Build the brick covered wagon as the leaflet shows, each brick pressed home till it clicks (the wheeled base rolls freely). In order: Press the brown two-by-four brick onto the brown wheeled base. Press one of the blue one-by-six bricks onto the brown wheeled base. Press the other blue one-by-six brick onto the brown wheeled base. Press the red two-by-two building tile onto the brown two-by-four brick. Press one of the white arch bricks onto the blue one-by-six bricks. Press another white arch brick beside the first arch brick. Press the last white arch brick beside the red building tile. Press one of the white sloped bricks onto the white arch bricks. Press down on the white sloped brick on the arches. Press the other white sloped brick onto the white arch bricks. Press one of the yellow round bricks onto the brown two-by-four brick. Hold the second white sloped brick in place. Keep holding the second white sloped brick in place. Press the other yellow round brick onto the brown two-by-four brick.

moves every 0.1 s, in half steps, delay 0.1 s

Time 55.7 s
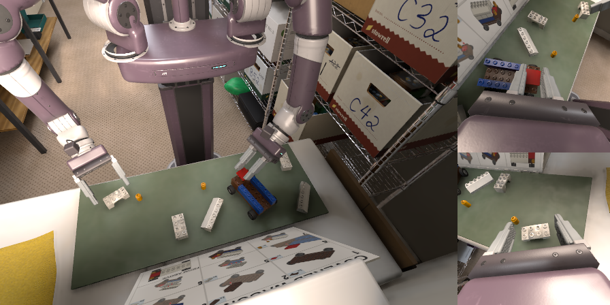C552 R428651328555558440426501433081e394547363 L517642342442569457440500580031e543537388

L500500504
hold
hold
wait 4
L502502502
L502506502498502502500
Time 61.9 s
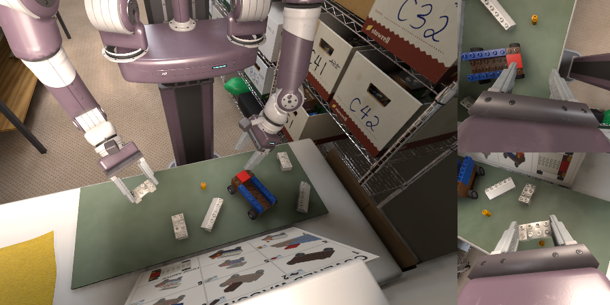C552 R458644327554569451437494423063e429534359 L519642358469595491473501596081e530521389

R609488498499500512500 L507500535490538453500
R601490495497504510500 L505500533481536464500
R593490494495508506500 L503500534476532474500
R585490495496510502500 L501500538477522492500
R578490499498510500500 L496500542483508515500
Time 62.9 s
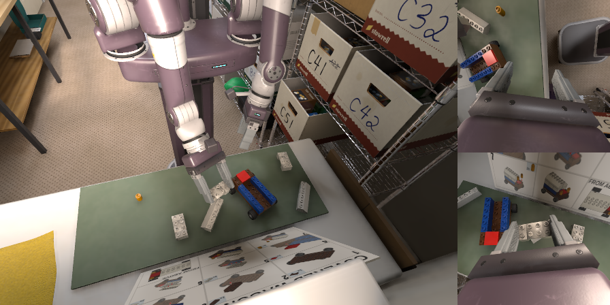C552 R505640324542570442428488432063e467532372 L518643376471592473496527596081e528524414

R609486496497510484500 L490498547517482554500
R603488495497506484500 L490498549518484548500
R579500497499506486500 L490498543517486540500
R540520498 L491498533513490529500
R512524499500502496500 L492498523510494519500
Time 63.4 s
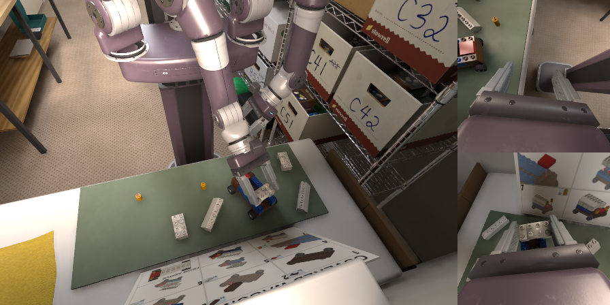C552 R534639322545563437420498440063e482541377 L516642388435572476469505595081e548532409

R500516500
R496506500
hold
hold
hold
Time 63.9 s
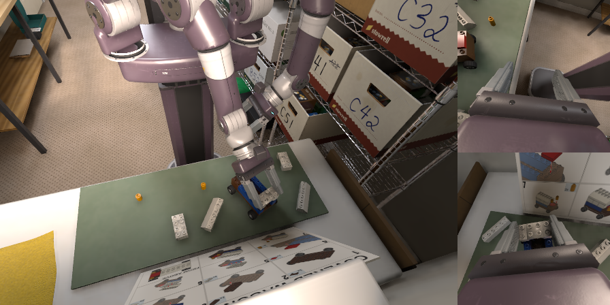C552 R534643322546563437420499440063e482543376 L515642390431569477468500595081e550533409

hold
hold
R494498499 L496498502
L494500499
hold
R496498502
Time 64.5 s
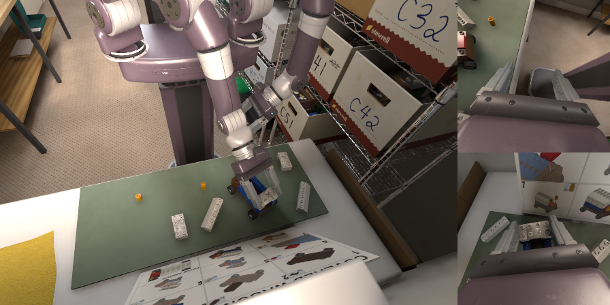C552 R534643322546563437420499440063e482543376 L515642389431569477468500595081e549533409

hold
L498498502
hold
L498498502
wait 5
R500498502498498498500
R502500502498496498500
R502502502
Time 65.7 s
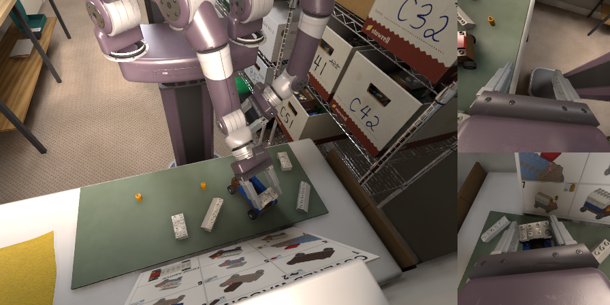C552 R534643322547562437421499439063e482544376 L515642389431569477468500595081e550533409

R500504502
R498504502
R498506502
R498508502
R496512502
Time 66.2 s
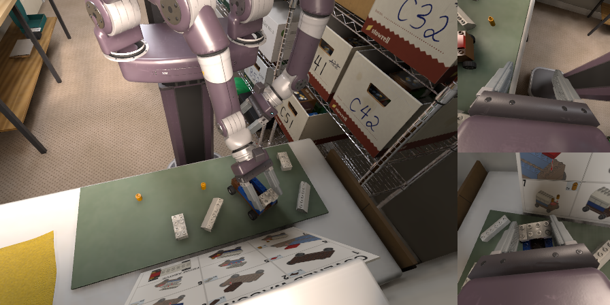C552 R535644322547562437421499439063e482545376 L515642389431569477468500595081e550533409

R496516504
R496520504
R496520504
R496522504
hold
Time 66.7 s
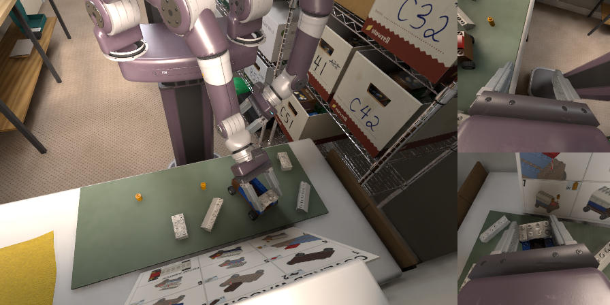C552 R535645322548561437421499439063e483547376 L514642390432569477468500595081e550533409

hold
R496512504
R496504504
R496502502
hold
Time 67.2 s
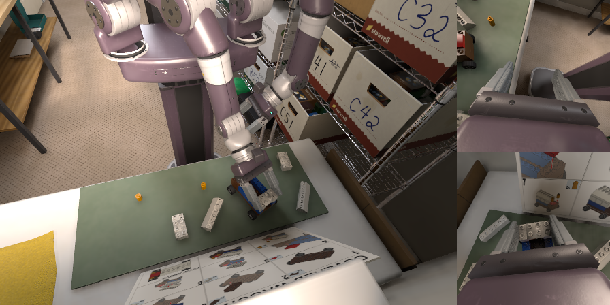C552 R534645322547562437421499439063e483546376 L515642389431569477468500595081e550533409

R496502504
hold
R496502504502500500511
hold
hold
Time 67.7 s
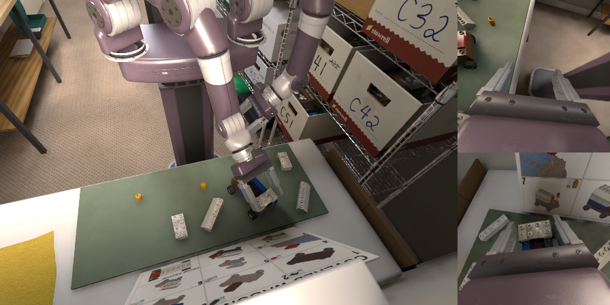C552 R534646322547562438421499439074e483546376 L515642389431569477468500595081e550533409

hold
hold
hold
R498474502
R494450499500500502500 L496498498
R472434496500498504500 L486500479
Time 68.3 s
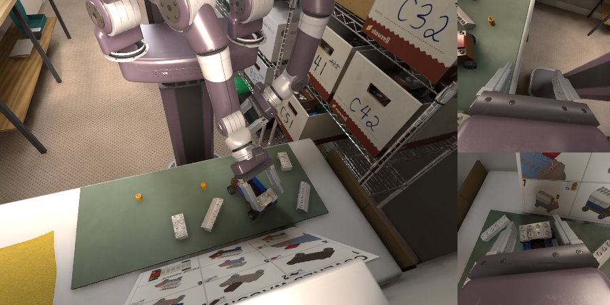C552 R534642322547562438421499439074e482544376 L515642389431569477468500595081e550533409

R445432487501498508500 L472500455
R412460478506498519500 L458500430
R386494474511496529519 L452502411
R376512473517492536500 L448502403
R376516475519486538500 L446502401
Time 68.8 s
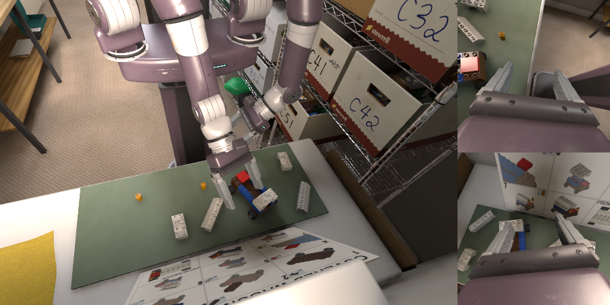C552 R511633316536575445425489435093e468527372 L505643370432570478468499595081e539535398

R376516477520478542500 L446502401498498502500
R375516479524474544500 L448502403
R375516479527470540500 L448502403e463518441
R375514479529466537500 L448502403
R371514479530468529500 L446502403
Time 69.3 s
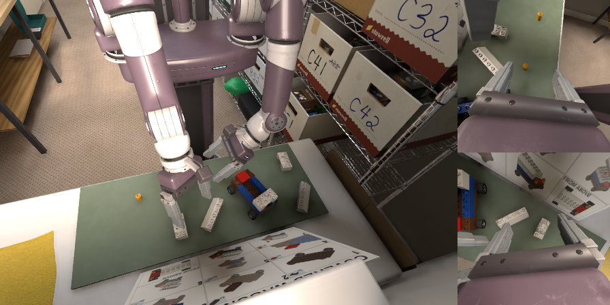C552 R479637310516594471451482415093e453525364 L491645343431569477468499595081e528541383

R373510479528472521500 L448500401498500500500
R377512479525480514500 L450502401
R382510478521486508500 L450502403
R391510478516492503500 L452504407
R405508482510498501500 L459508418
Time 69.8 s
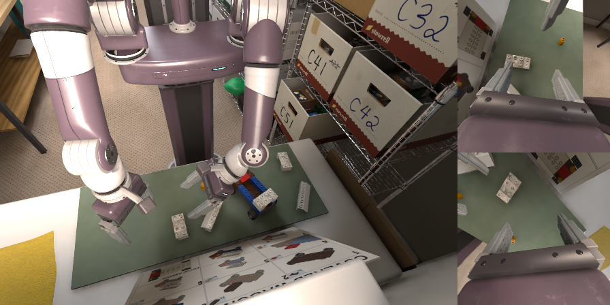C552 R451640304510599493468496405093e440529355 L479646319431569478468499595081e520549375

R425506485506502501500 L473520447
R449502489 L488530477
R476500498 L499522494
R494498501 L504510500
hold
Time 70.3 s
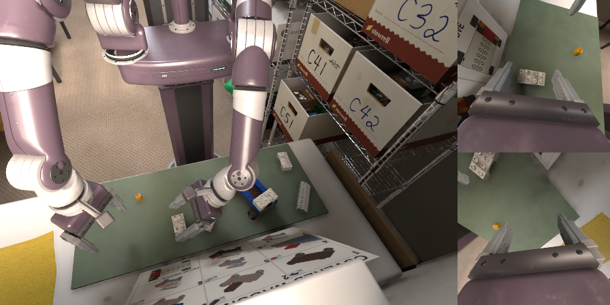C552 R437642301510599497467500405093e430533351 L474652309431569477468500595081e516561369

hold
hold
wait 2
R502498504
hold
hold
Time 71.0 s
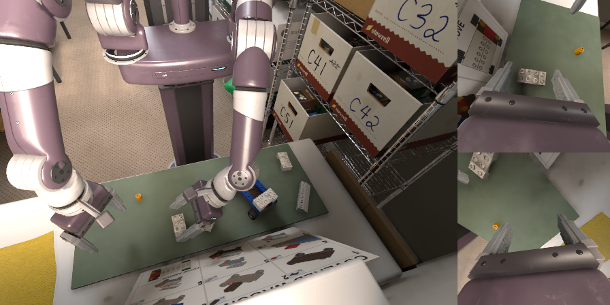C552 R436642301510599496467500405093e430533351 L474652309432569476468500595081e516561369

hold
hold
R504498502
R506498503 L504498504
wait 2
L502498502
hold
L500502502
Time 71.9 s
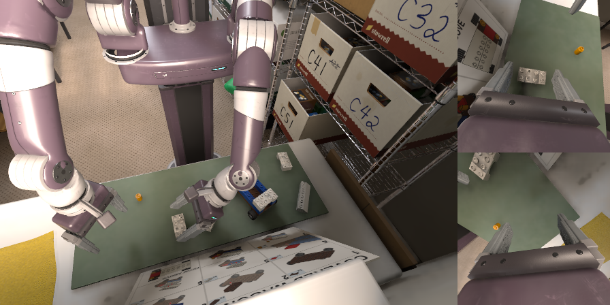C552 R437642301510599496467500406093e430533351 L475652309432569476468500595081e517561369

L498514502
L496522500
L494524499
L496516500
L500508502
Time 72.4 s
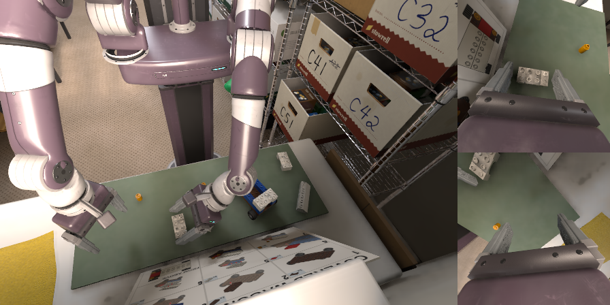C552 R437642300510599496467500405093e430533351 L473657308431569477468500595081e516566369

L502502502
hold
hold
L502498502500500502460
L502498502500500502460
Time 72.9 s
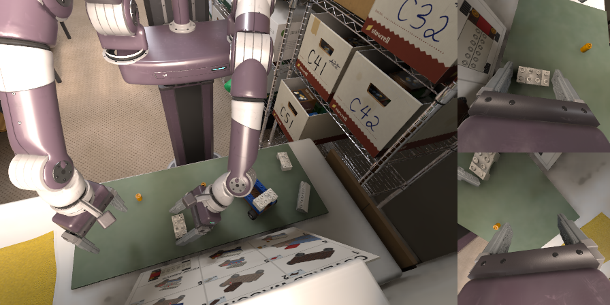C552 R437642301510599496467500405093e430533351 L473658308431569477468500595067e516567369

L502498502500500500460
L500498504500500500490
L500498504500500500490
L502498502500500500490
L502498502
hold
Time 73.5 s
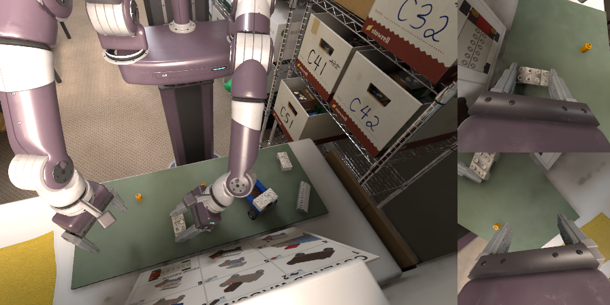C552 R437642301510599496467500405093e430533351 L473658308431569477468500595062e516567369

hold
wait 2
L506474505502496498500
L511452507507488495500
R502496504 L531452515515474489500
L548462524523462486500
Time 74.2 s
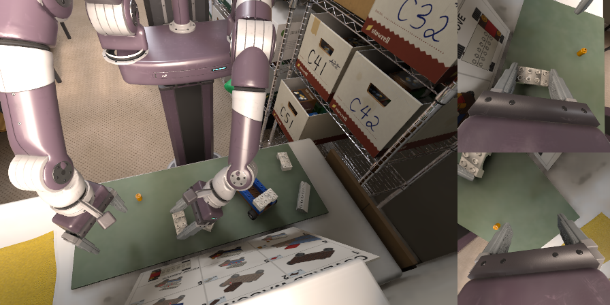C552 R437642300510599496467500405093e430533351 L475652309435571474461498592062e516561369

L558472527525454484500
L558482525524450482500
L554486523520448482500
L552486523516446481500
L550486521512442481500
